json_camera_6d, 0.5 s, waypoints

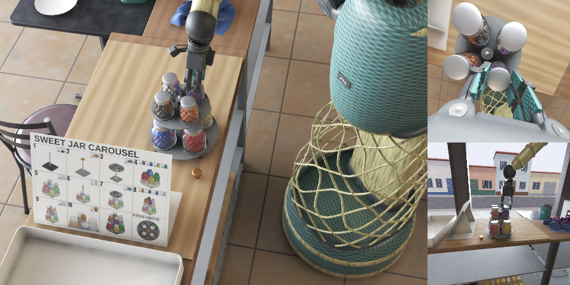R -59 -191 1806, -11 58 81, 21 -78 59, 43. Base. Camera 2388, -3 -60 -80
{"arm": {"position": [-0.059, -0.191, 1.806], "rotation": [-0.972, -0.234, 0.038, 0.211, -0.781, 0.588], "gripper": 0.043}, "base": [0.000, 0.000, 0.000]}

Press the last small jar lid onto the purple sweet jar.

{"arm": {"position": [-0.059, -0.184, 1.816], "rotation": [-0.969, -0.244, 0.041, 0.221, -0.781, 0.585], "gripper": 0.029}, "base": [0.001, 0.000, 0.000]}
